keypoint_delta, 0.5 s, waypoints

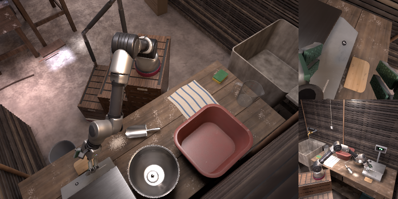R -375 1066 270, -47 78 -41, -66 0 76, 102. Camera 1233, -4 86 51, 100 5 0

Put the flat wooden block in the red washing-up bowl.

R405533516528533537545533550
